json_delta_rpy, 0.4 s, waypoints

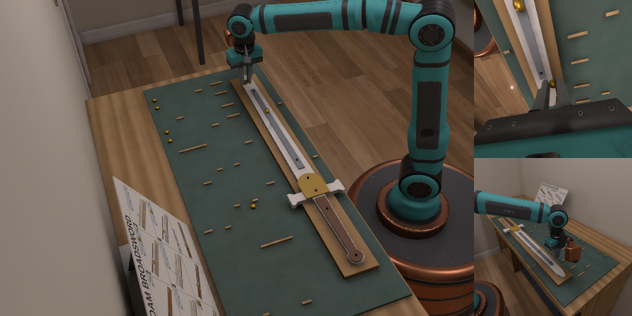R 626 -264 93, 1 0 -100, 98 19 1, 15. Base. Camera 812 1183 1167, -7 -71 -70, -99 15 -5

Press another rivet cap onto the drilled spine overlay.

{"arm": {"position": {"x": -25.9, "y": 8.1, "z": -18.6}, "rotation": {"roll": 0.0, "pitch": 0.3, "yaw": 0.0}, "grip": 0.00}, "base": {"forward": 0.1, "left": 0.0, "turn_left": 0.0}}
